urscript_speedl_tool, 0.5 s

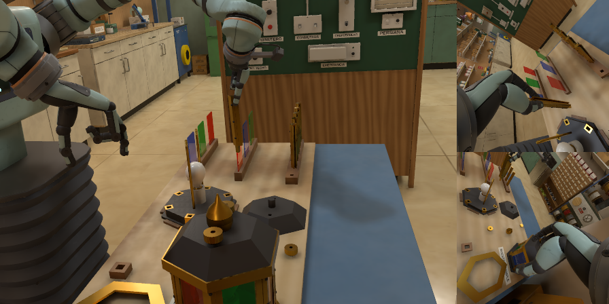R -198 202 568, 0 100 0, 91 0 41, 40, tips 13 3 104, 13 75 105, 5 37 62. L -2 243 984, -21 98 -1, 3 -1 -100, 0, tips 12 -28 104, 14 -44 106, 5 -37 53. Base. Camera 491, -3 35 94, 100 8 0

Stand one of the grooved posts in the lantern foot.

speedl(in_tool([0.000, 0.000, 0.000, 0.00, 0.00, 0.00]), a=5) # right
rq_move(127) # right
set_thumb([0.000, 0.000, 0.000]) # right
set_index([0.000, 0.000, 0.000]) # right
set_middle([0.000, 0.000, 0.000]) # right
speedl(in_tool([-0.046, 0.042, -0.002, -0.13, 0.00, -0.67]), a=5) # left
rq_move(254) # left
set_thumb([0.000, 0.000, 0.000]) # left
set_index([0.000, 0.000, 0.000]) # left
set_middle([0.000, 0.000, 0.000]) # left
set_base([0.000, 0.000, 0.000])
